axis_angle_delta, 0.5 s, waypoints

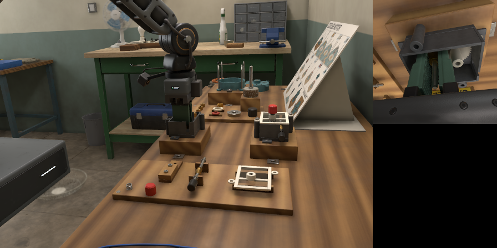R 410 339 72, 0 0 -100, -1 100 0, 12. Base. Camera 621 -396 308, -25 92 -31, 97 25 -5

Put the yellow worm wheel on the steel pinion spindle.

position: 0.0 0.0 0.0; gripper: 2.7
base: 0.0 0.0 0.0
